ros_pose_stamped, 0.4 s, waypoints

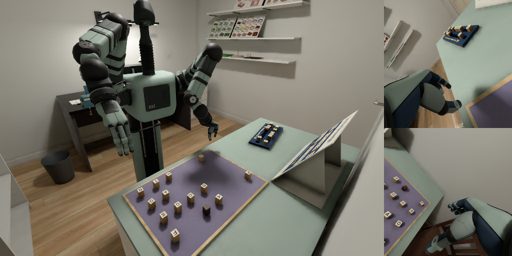R 482 -287 305, 0 -1 -100, 100 0 0, 81, tips 13 -10 103, 18 89 104, 3 90 105, -11 90 102. L 342 203 85, 1 0 -100, 24 -97 0, 21, tips 13 -16 104, 12 -63 106, 5 -36 62, -8 -34 55. Base. Camera 938 -394 561, -71 54 -45, 61 79 -1
right_pose: {position: {x: 0.4816, y: -0.2868, z: 0.3045}, orientation: {x: 0.707, y: 0.707, z: -0.002, w: 0.002}}
right_gripper: {position: 0.0806}
right_thumb: {thumb_x: 0.0125, thumb_y: -0.0103, thumb_z: 0.1033}
right_index: {index_x: 0.0178, index_y: 0.0890, index_z: 0.1043}
right_middle: {middle_x: 0.0033, middle_y: 0.0896, middle_z: 0.1053}
right_ring: {ring_x: -0.0105, ring_y: 0.0899, ring_z: 0.1022}
left_pose: {position: {x: 0.3416, y: 0.2026, z: 0.0847}, orientation: {x: -0.992, y: -0.122, z: -0.004, w: 0.000}}
left_gripper: {position: 0.0205}
left_thumb: {thumb_x: 0.0125, thumb_y: -0.0164, thumb_z: 0.1043}
left_index: {index_x: 0.0124, index_y: -0.0626, index_z: 0.1057}
left_middle: {middle_x: 0.0050, middle_y: -0.0365, middle_z: 0.0621}
left_ring: {ring_x: -0.0083, ring_y: -0.0335, ring_z: 0.0551}
base: {forward: 0.0000, left: 0.0000, turn_left: 0.000}

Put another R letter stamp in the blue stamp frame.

right_pose: {position: {x: 0.4830, y: -0.2961, z: 0.3013}, orientation: {x: 0.707, y: 0.707, z: 0.000, w: -0.001}}
left_pose: {position: {x: 0.3430, y: 0.1952, z: 0.0859}, orientation: {x: -0.993, y: -0.122, z: -0.004, w: 0.004}}
left_gripper: {position: 0.0204}
left_thumb: {thumb_x: 0.0126, thumb_y: -0.0162, thumb_z: 0.1043}
left_index: {index_x: 0.0123, index_y: -0.0622, index_z: 0.1057}
left_middle: {middle_x: 0.0050, middle_y: -0.0362, middle_z: 0.0624}
left_ring: {ring_x: -0.0083, ring_y: -0.0335, ring_z: 0.0552}
base: {forward: 0.0223, left: -0.0725, turn_left: -0.109}
